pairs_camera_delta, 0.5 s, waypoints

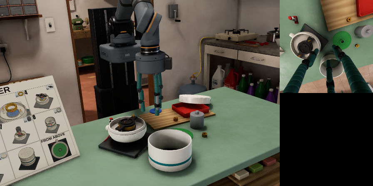R 47 54 937, 6 94 33, 66 -29 70, 58. Camera 499, -6 -94 -33

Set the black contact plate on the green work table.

position x=-95 y=+2 z=-5 rotation rx=+1.2 ry=+18.0 rz=+6.4
